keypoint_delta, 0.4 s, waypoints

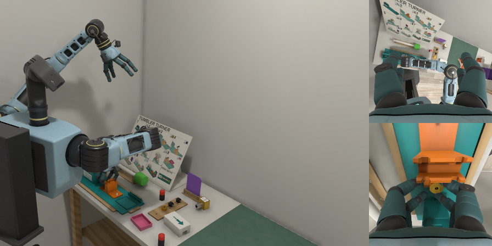R -327 884 1440, -5 100 5, -70 0 -72, 20, tips 19 -18 130, 19 18 131, -19 15 130, -19 -14 130. L -255 330 1437, 47 87 16, 81 -36 -47, 112, tips 19 66 131, 19 -66 131, -19 -66 131, -19 66 131. Base. Camera 1697, 2 35 94, 100 -7 0

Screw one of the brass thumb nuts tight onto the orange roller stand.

R467501513503499504496499498t500499501i500501501m500505501r500495502 L501500500 B500500500
